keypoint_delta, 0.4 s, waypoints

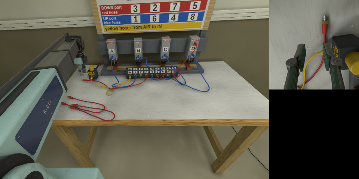R -401 466 806, -10 99 2, 14 0 99, 32. Base. Camera 563, -3 62 78, 100 5 0

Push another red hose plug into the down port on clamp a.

R478543534510499496496500497 B500500500
